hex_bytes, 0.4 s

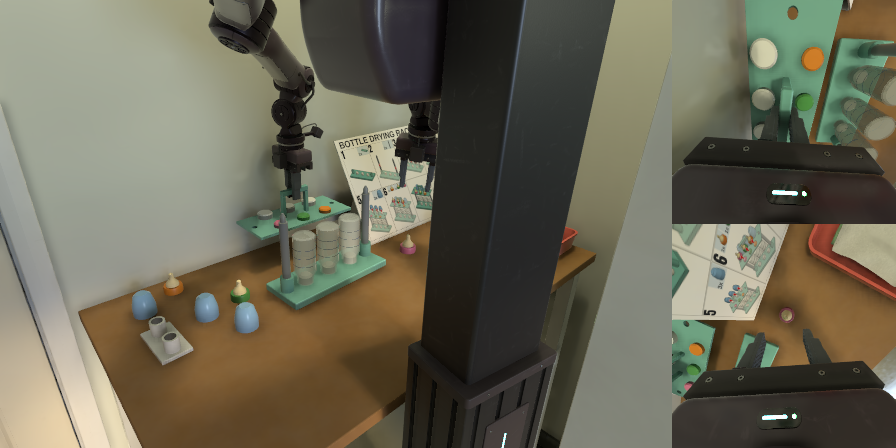R 194 366 1043, -4 99 13, 93 9 -34, 53. L -114 393 1057, 0 100 0, 64 0 -77, 14. Base. Camera 556, -1 41 91, 100 1 0

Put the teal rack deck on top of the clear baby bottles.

81D7E570B8008008008387FB7F370E800800800FF6800800800
